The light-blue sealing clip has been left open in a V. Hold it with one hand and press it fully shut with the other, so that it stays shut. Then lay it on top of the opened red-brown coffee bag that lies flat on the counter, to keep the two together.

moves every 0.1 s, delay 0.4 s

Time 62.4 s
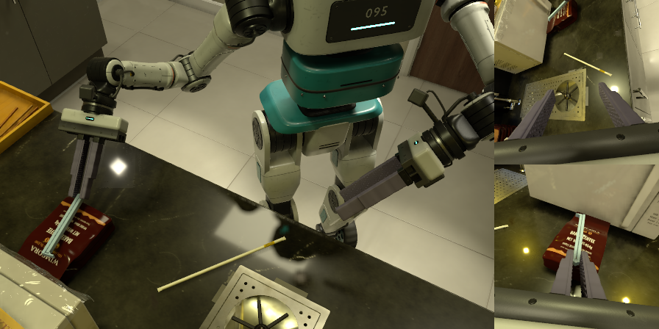C549 R414690392483557420402500521013e466690498 L542662369425564483526553581079e636653432

hold
hold
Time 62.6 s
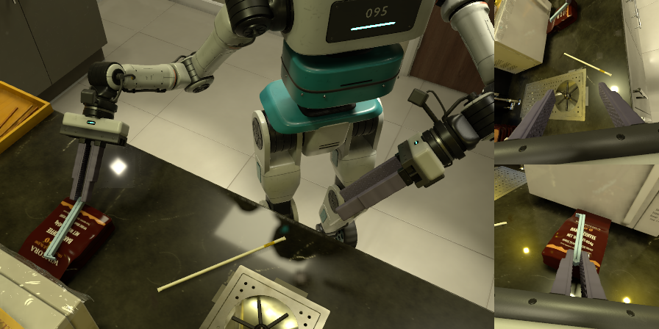C549 R414692392482557420402500521013e466691498 L542662369425564483526553581079e636653432

R500501500
R500502500500500500523
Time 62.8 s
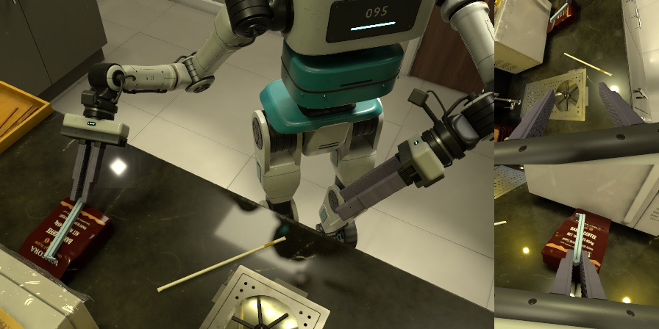C549 R414692392482557420402500521013e466691498 L542662369425564483526553581079e636653432

hold
hold
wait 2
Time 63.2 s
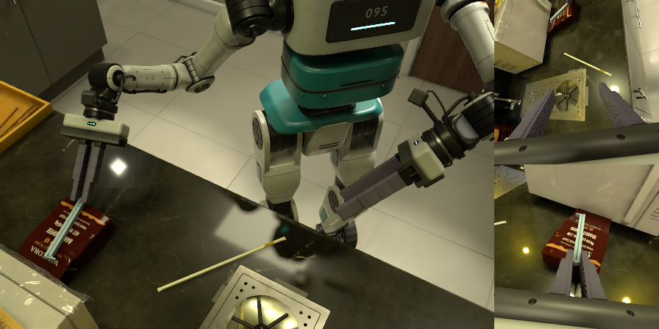C549 R414693392482557420402500521013e467691498 L542662369425564483526553581079e636653432

hold
R500499500500500500534
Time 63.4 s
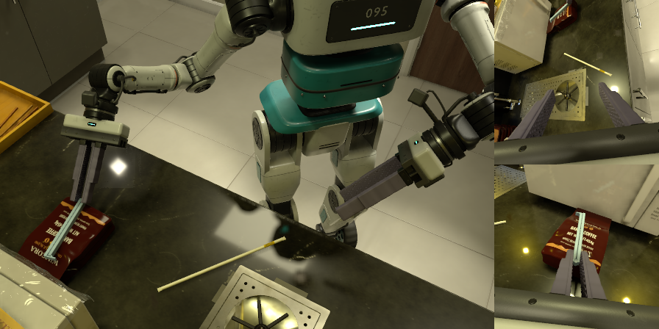C549 R414693392482557420402500521029e467691498 L542662369425564483526553581079e636653432

R501491504
R502482509
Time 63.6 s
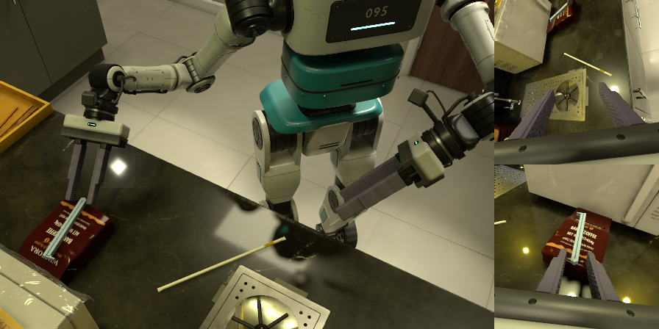C549 R414693392482557420402500521036e467691498 L542662369425564483526553581079e636653432

R503472514
R504465518
